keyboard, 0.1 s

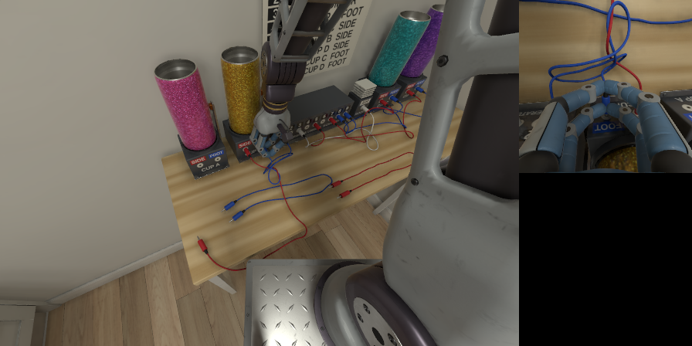R 23 443 401, -9 100 -1, -90 -9 -42, 0, tips 18 -6 144, 18 4 143, -18 8 144, -18 -7 144. Base. Head 0 55. Camera 494, 0 82 58, 100 0 0

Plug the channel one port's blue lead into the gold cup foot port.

> a2 w2
